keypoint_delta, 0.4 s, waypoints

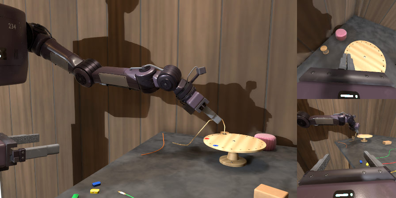R -249 191 604, 74 8 67, 68 -1 -74, 110. L 225 183 851, 76 65 4, 5 0 -100, 2. Camera 1101, 0 14 99, 100 0 0

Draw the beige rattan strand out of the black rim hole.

R500500500500500500500500500 L490445492500500496500500505
